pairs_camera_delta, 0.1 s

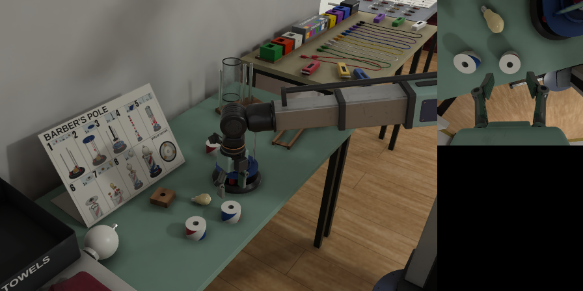R 37 122 1209, -1 82 57, 80 -33 49, 63. Base. Camera 893, 0 -83 -56

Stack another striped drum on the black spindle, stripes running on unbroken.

position x=-1 y=+9 z=+6 rotation rx=-0.2 ry=+0.1 rz=-0.1 | base forward=+0 left=+0 turn_left=+0.0
